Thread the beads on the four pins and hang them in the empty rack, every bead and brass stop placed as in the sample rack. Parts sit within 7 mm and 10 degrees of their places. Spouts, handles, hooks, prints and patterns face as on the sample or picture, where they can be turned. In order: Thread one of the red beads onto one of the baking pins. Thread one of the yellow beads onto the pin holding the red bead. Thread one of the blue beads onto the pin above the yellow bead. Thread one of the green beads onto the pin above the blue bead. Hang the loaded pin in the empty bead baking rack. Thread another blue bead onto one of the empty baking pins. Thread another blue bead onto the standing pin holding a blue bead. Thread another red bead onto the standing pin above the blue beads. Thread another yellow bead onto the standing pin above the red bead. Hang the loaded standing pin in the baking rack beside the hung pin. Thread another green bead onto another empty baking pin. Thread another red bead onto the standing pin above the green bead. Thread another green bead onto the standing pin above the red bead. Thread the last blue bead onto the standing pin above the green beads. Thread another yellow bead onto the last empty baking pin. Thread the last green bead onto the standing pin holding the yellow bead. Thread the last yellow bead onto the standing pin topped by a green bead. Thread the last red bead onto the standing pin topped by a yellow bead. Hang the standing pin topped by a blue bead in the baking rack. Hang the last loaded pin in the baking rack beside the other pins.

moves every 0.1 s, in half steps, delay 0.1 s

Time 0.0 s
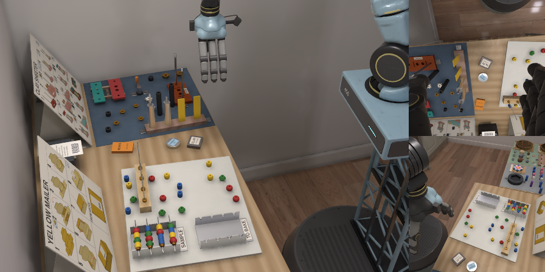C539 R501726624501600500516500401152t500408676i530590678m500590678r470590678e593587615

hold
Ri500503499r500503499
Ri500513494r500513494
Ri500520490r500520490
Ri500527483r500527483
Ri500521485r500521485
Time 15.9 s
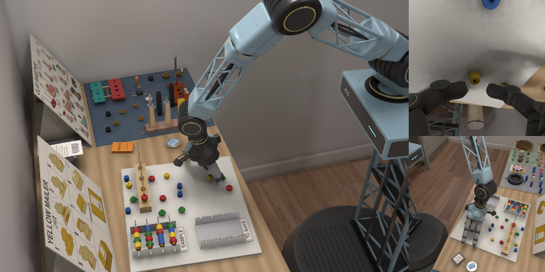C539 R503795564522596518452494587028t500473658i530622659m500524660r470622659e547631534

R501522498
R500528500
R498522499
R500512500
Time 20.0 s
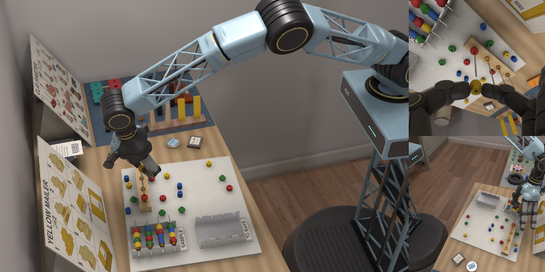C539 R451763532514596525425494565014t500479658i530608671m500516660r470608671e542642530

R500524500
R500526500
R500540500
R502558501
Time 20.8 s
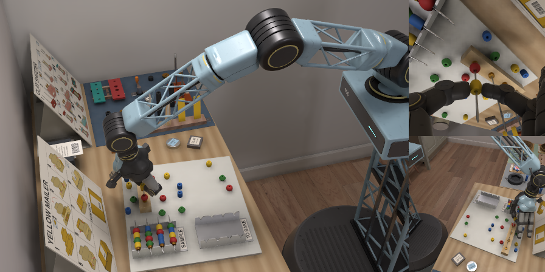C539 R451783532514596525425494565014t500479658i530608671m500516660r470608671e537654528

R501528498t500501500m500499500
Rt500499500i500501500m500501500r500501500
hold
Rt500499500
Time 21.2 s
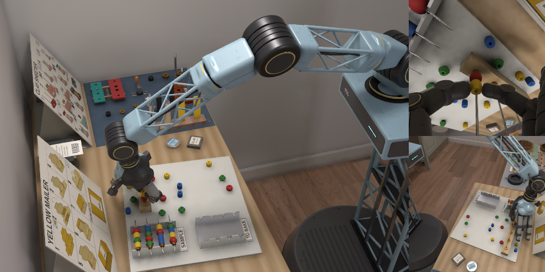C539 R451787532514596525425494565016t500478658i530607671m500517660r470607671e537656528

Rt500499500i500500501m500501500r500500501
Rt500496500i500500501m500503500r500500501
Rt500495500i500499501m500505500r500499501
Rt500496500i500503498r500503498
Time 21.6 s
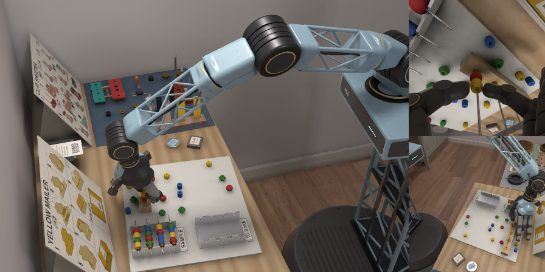C539 R451787532514596525425494565020t500476658i530607671m500519660r470607671e537656528

Rt500499500i500510492m500503500r500510492
Ri500512490r500512490
Rt500501500
Ri500508494r500508494
Ri500506495r500506495
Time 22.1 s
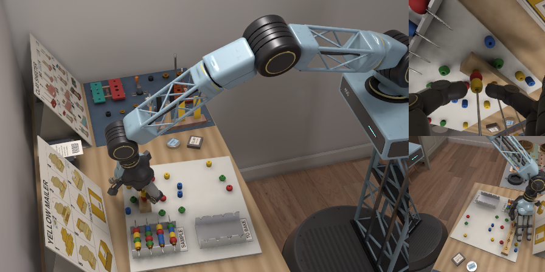C539 R451787532514596525425494565025t500474658i530615665m500523660r470615665e537656528

Ri500505496r500505496
Ri500505496r500505496
hold
Ri500505496r500505496
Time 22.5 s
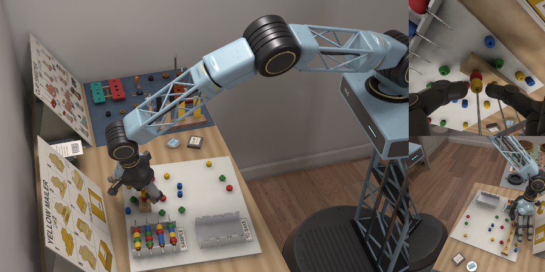C539 R451787532514596525425494565025t500474658i530620661m500523660r470620661e537656528

R500492500i500504496r500504496
R500478500
R497468501499506502500i500504496r500504496
R494464498499514504500
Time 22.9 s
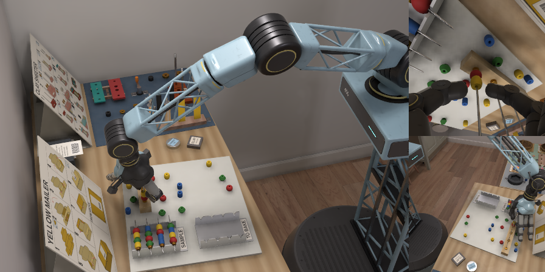C539 R451783532514596524425494566025t500474658i530621661m500523660r470621661e538654528

R484476492500524507500
R474494485500530507500
R466516482499534509500
R463528483499534509500
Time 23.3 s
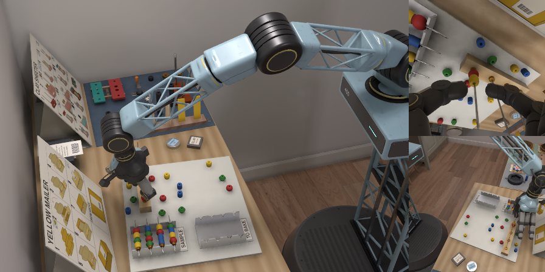C539 R447781530513597522437491578025t500474658i530621660m500523660r470621660e537654528

R468536483499536509500
R471540486499536509500i500505496r500505496
R474544488498534511500
R482542491498532511500i500503497r500503497
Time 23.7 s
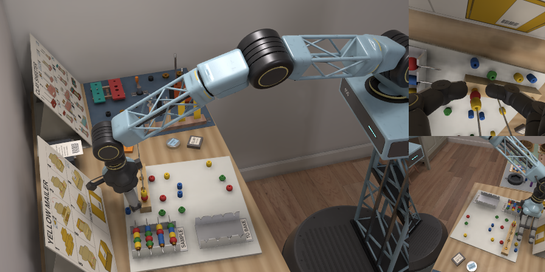C539 R440789526512598518462488592025t500474658i530624657m500523660r470624657e533667528

R488536492497528508500
R493526496498520506500
R496516499498512503500
hold
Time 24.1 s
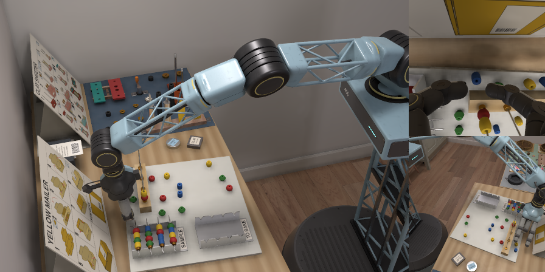C539 R438795525511598515477487597025t500474658i530625656m500523660r470625656e532672528

R499502502500502500500
hold
Rr500499501
Ri500499501
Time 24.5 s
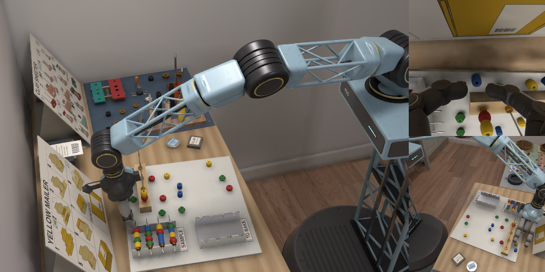C539 R438795525511598515478487597025t500474658i530625656m500523660r470625657e532672528

R498510503
R497520505
R498526506
R498522503
R500514500
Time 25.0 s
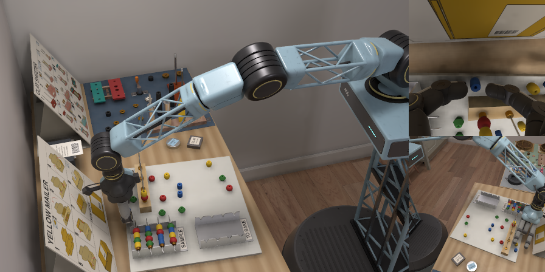C539 R438799526511598515478487597025t500474658i530624657m500523660r470624657e530676529

hold
hold
Rt500502500m500498500
Rt500505500m500495500
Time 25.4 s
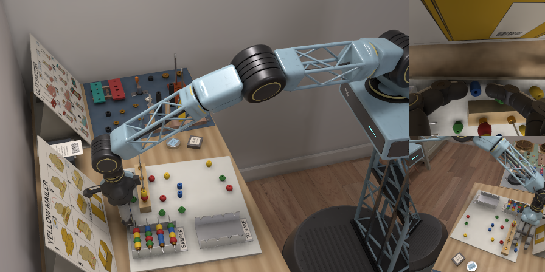C539 R438800526511598515478487597025t500474658i530624657m500523660r470624657e530676529

Rm500495500
Rt500504500m500495500
Rt500503500m500495500
Rt500503500
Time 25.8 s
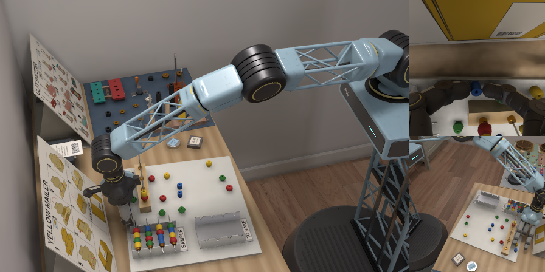C539 R438800526511598515478487597016t500479658i530624657m500518660r470624657e530676529

Rt500499499m500499499
Rt500501498i500496503m500496497r500497503
R500498500t500502498i500493506m500495497r500493506
R500488500500498500500i500492506r500493506
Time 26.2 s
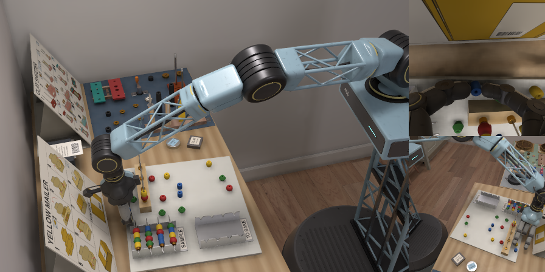C539 R438800526511598515478487597013t500479657i530622659m500516659r470623658e530676529

R500476500500496500500t500503499i500492506m500495498r500492506
R502460501499488502500i500492506r500492506
R503448502499480502500i500492505r500492506
R505430503500470500500t500504499i500492505r500492505e522438493
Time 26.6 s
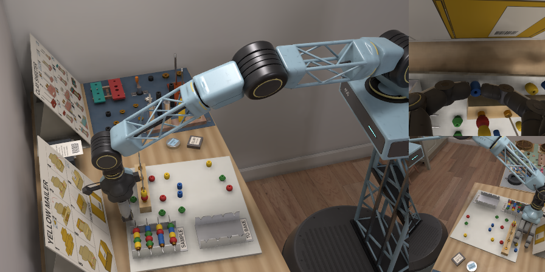C539 R438796526510598515474488596012t500479657i530614666m500515659r470614665e531672529

R508418506500464500500i500492505r500492505e524426497
R513412506500460500500i500492505m500495498r500494504e530416498
R519412511500460500500i500492505r500493504e532414502
R526416512501460498500i500493504r500496502
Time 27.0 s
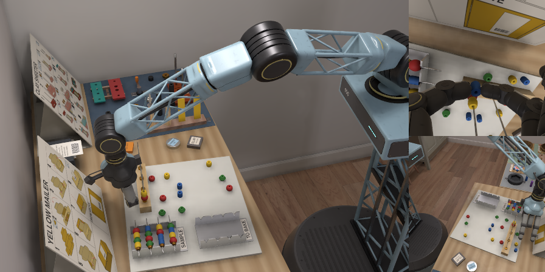C539 R440779527505598517450488585012t500480658i530602673m500515660r470605672e538653528

R530418513501460498500
R535424516501462498500r500498501
R537434520503466499500
R532456517503474499500
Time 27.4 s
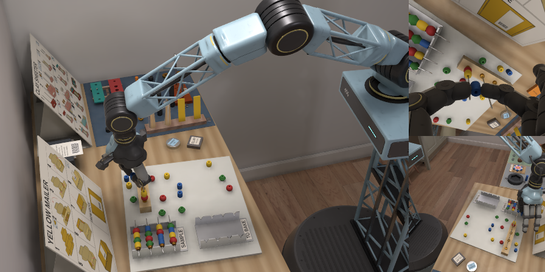C539 R446763530500598518428488569012t500480658i530597676m500515660r470600674e546636530

R524478511503482499500
R514494504501490498500
hold
hold
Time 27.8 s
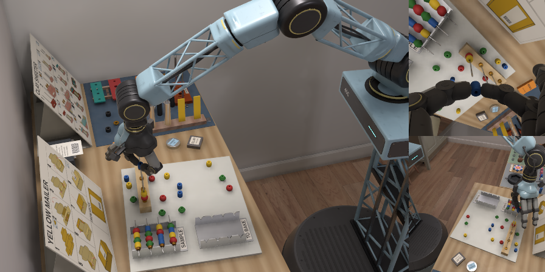C539 R450759532498598518421487559012t500480658i530597676m500515660r470599675e549631531

hold
R500512500
R503522499
R503530499
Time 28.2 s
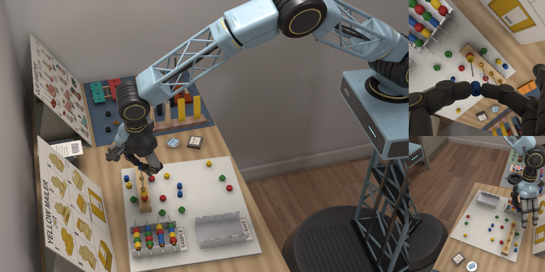C539 R450760532499598519421488560012t500480658i530597676m500515660r470599675e549632531

R501526498
R500522500
R500522500
R500530500
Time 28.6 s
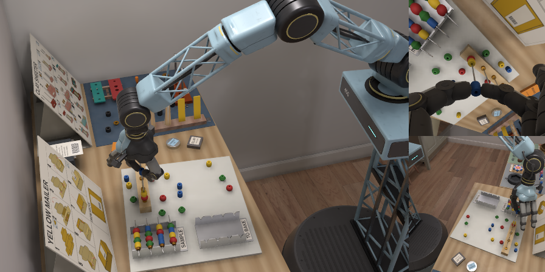C539 R450765532499598519421488560012t500480658i530597676m500515660r470599675e547634530

R500542500
R500556500
R500564500
R501558498
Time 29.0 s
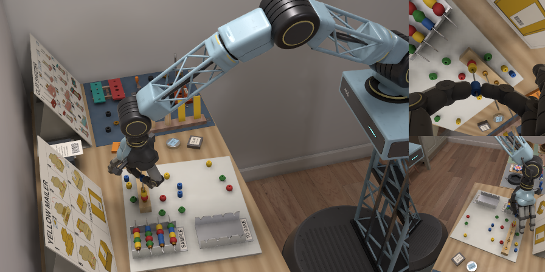C539 R450774532499598519421488560012t500480658i530597676m500515660r470599675e544640529

R501544498t500502499m500496499r500499500
R500522500t500501500m500499500
Rt500499500m500500499r500501500
Rm500500499r500501500
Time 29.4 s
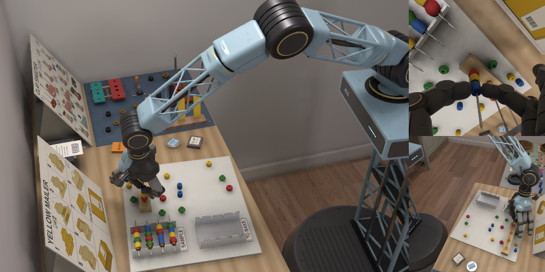C539 R450782531499598519421488560013t500480658i530597676m500516660r470598675e543644528

R502500501t500499500m500501500
Rt500499500m500501500
R500500500t500496500m500503500
Rt500493500i500509495m500508500r500508495
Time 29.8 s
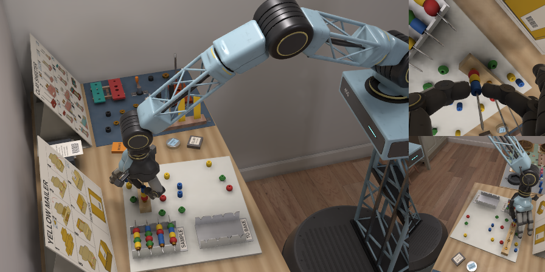C539 R450782532499598519421488560016t500478658i530597676m500517660r470599675e543644528

Rt500493500i500516490m500509500r500514491
Ri500520487m500506500r500519487
Rt500498500i500516489m500503500r500515489
Ri500512491r500511491
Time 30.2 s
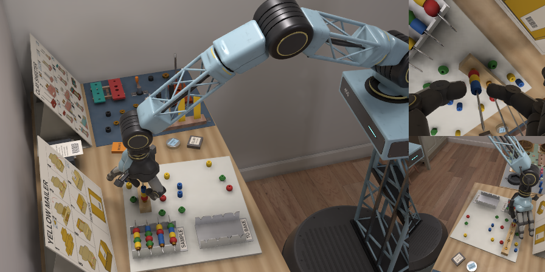C539 R450782531499598519421488560030t500472658i530614665m500526660r470615665e543644528

Ri500507494r500507494
Ri500504496
hold
Ri500502499r500501499
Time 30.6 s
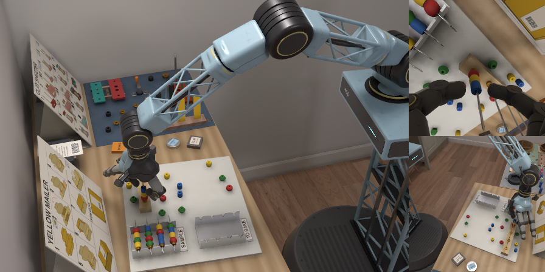C539 R450782531499598519421488560032t500471658i530623658m500526660r470624658e543644528

hold
hold
R500484500
R502466501500498500500
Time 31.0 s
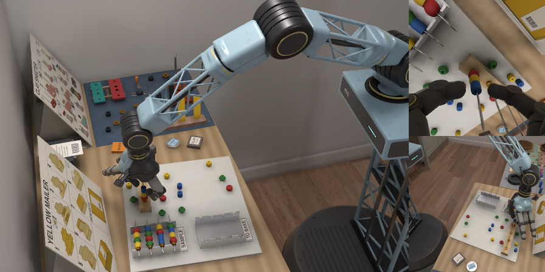C539 R450782531499598519421488560032t500471658i530625657m500526660r470624657e543643528

R507438504498494499500
R518424509497490498500
R537420520494486498500
R561430531494484498500
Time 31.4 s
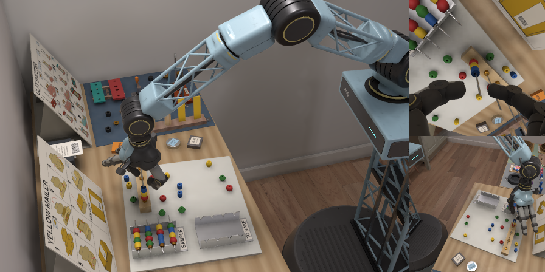C539 R454768533498599516417489555032t500471658i530625657m500526660r470624657e548631532

R581454544495482497500
R594482550495482497500
R598510551495482497500
R599524549495484497500
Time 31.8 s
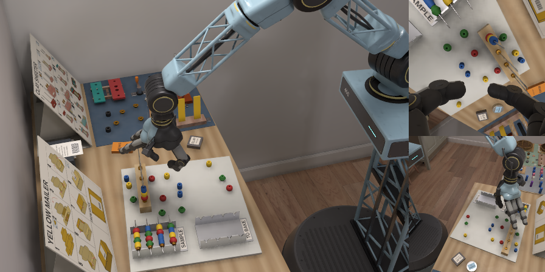C539 R471763542497599512411492544032t500471658i530625657m500526660r470624657e558615541

R597536550495484497500
R593546548494484498500
R589552547494482498500
R587558546494482498500
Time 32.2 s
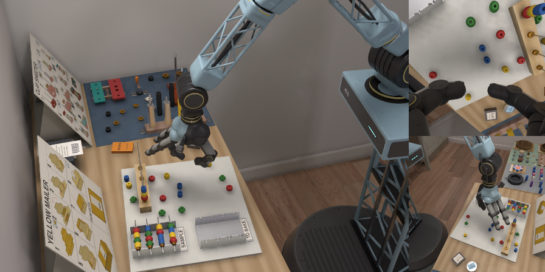C539 R490771552496600508406494533032t500471658i530625657m500526660r470624657e560609549

R584564544494482498500
R580570542494484498500
R569574537494484498500
R558572532494486498500
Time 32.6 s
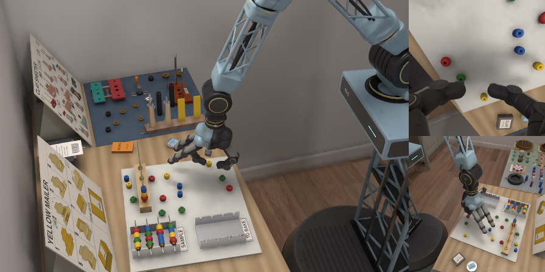C539 R506785560496600503402496522032t500471658i530625657m500526660r470624657e555610559

R539562521496488499500
R523546513496492499500
R508524503
R503508502
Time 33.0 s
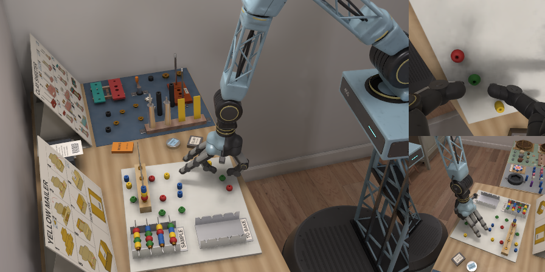C539 R512795563497600500401497516032t500471658i530625657m500526660r470624657e549615565

R500500500500500500500
hold
hold
hold
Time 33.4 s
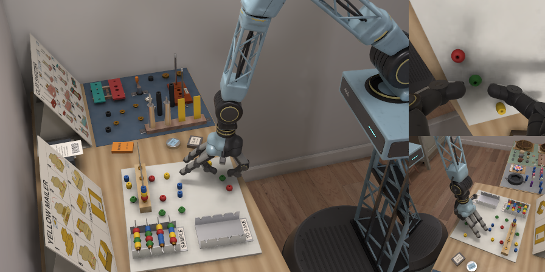C539 R512795563497600500401497516032t500471658i530625657m500526660r470624657e549615565

R501510498
R501520498
R501526498
R500522500
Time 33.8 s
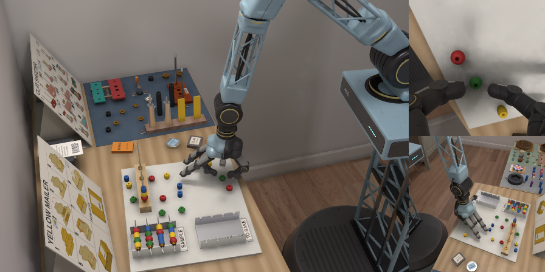C539 R512798562497600500401497516032t500471658i530625657m500526660r470624657e547618565

R500512500
hold
hold
Rt500504500m500496500
Rt500507500m500493500
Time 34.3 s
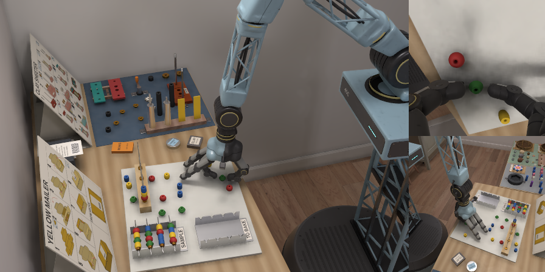C539 R512800562497600500401497516030t500472658i530625657m500526660r470624657e545619564

Rt500510500m500490500
Rt500499500m500499500
Rt500501499i500497503m500497498r500497503
Rt500499500i500500499m500497500r500501500
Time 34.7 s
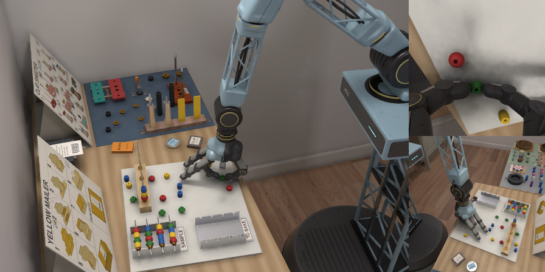C539 R512800562497600500401497516019t500477658i530624657m500519660r470624657e545619565

Rt500504500i500501499m500495500
Rt500505500i500502498
Rt500505500m500500501
Rt500501499i500499501m500498499r500498501
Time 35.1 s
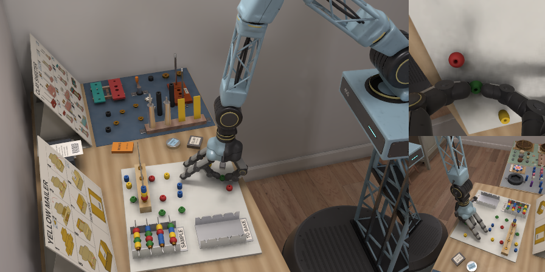C539 R512800562497600500401497516013t500480658i530625657m500517660r470625657e546619564

Rt500501498i500493506m500494497r500495504
Rr500493506
R500496500t500502499i500492506m500494497r500492506
R500484500t500503499i500492506m500494497r500492506
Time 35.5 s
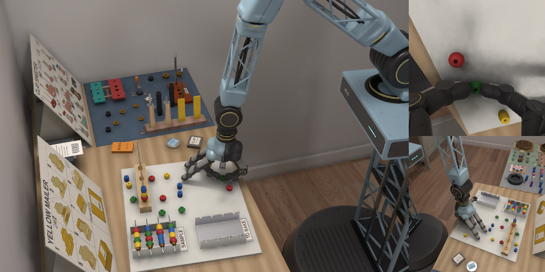C539 R512800562497600500401497516013t500479658i530618662m500515660r470618662e546619565

R498466499500494500500t500504499i500492506r500492506
R495446497500486500500i500492505r500492505
R486428493500478500500i500492505r500492505
R474412488501472498500i500492505r500492505
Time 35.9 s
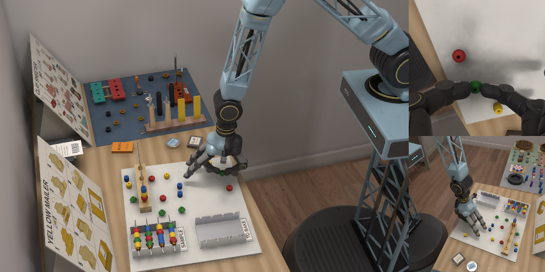C539 R511790562496600500400496507013t500479658i530608669m500515660r470608669e552612566

R458406480501468498500i500492505r500492505
R442410471500466500500i500492505r500492504
R430422465500464500500i500494503r500493504
R421434460500464500500r500494503
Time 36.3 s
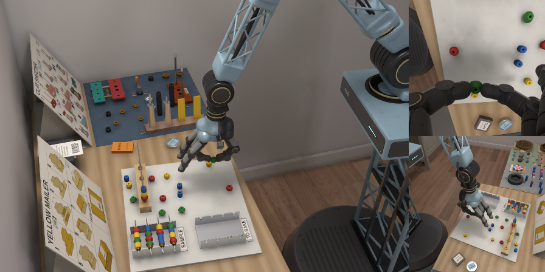C539 R500772556496600499401496484013t500479658i530599675m500515660r470599675e560603568

R415442455500466500500
R410452455500466500500i500498501
R406460454500466500500
R404468453500466500500
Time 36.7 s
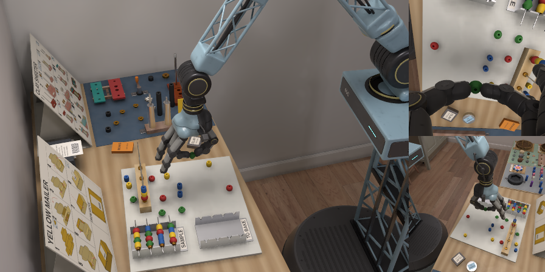C539 R483762547497600499408497460013t500479658i530596676m500515660r470595676e558606569

R403474450500468500500
R403480450499472502500
R403486450499480502500
R407492455
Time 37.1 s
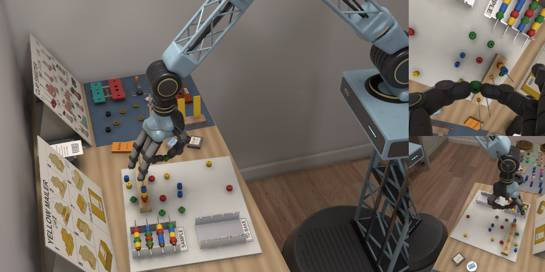C539 R463757538498600498418497443013t500479658i530595676m500515660r470595676e549614568

R423500461
R445506471
R469508484
R487504494
